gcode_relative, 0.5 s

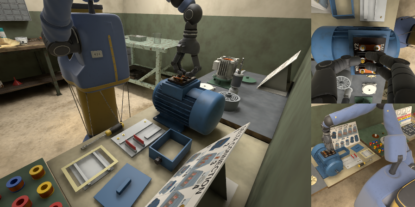R 693 172 269, -1 -1 -100, -100 -8 1, 9, tips 0 -17 159, 15 15 160, -15 15 160. Camera 1155 -418 534, -65 57 -51, 65 76 2

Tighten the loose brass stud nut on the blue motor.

G91 G1 X6.6 Y4.9 Z-0.1 A0.2 B0.1 C58.1 S9.4
